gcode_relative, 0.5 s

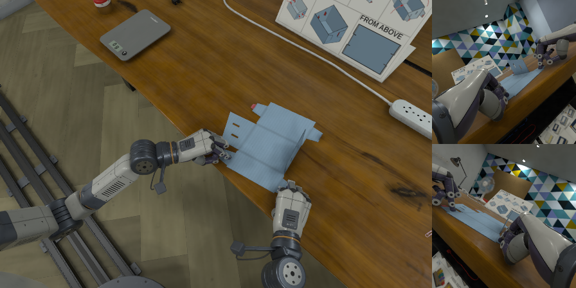R 655 -106 10, 53 46 -71, 66 29 69, 0, tips 21 44 80, 18 45 124, 6 43 74, -10 40 66, -22 39 60. L 624 63 9, 54 -45 -71, -66 28 -69, 0, tips 21 -44 80, 17 -49 125, 6 -44 74, -10 -40 66, -23 -39 60. Camera 393 -230 758, 28 40 -87, 72 -69 -9

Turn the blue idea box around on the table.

T1 G91 G1 X85.1 Y-13.8 Z0.5 A0.5 B-0.2 C8.7 S0.0
T2 G91 G1 X-13.8 Y-84.5 Z-0.6 A0.4 B0.1 C-0.2 S0.0
T2 M100 (index) 0.9 2.7 -1.8
